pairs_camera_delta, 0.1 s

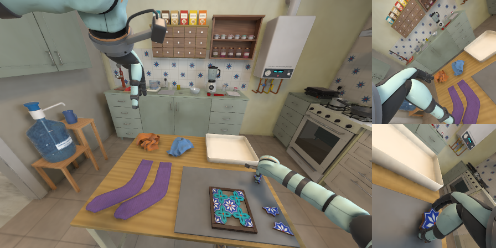R 407 297 706, -2 87 49, 60 -38 70, 58, tips 13 4 105, 17 75 105, 4 75 105. L -116 -66 308, -2 87 48, 13 48 -87, 81, tips 13 10 103, 18 -89 104, 3 -90 105. Base. Camera 621, 2 -87 -49

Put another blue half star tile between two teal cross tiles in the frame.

R: position x=+0 y=+3 z=+1 rotation rx=+0.0 ry=+0.0 rz=-0.1 grip=-8 thumb thumb_x=+0 thumb_y=+4 thumb_z=+0 index index_x=+0 index_y=-3 index_z=+0 middle middle_x=+0 middle_y=-1 middle_z=+0 | L: position x=+0 y=+0 z=+0 | base forward=+0 left=+0 turn_left=+0.0
